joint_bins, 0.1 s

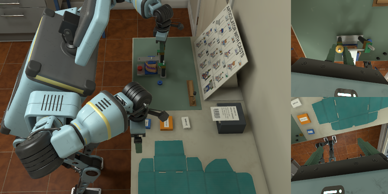R joints 25 127 28 119 132 -87 40, 375 -327 278, 0 0 -100, 0 -100 0, 110. L joints 133 56 -95 108 -84 92 -143, 497 291 116, 1 1 -100, -26 -97 -1, 23. Torso joints 343. Base. Camera 397 -911 1206, 0 63 -78, 100 -2 -1

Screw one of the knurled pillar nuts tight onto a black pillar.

128 128 128 128 128 128 128 255 127 128 130 127 128 129 105 31 128 128 128 128
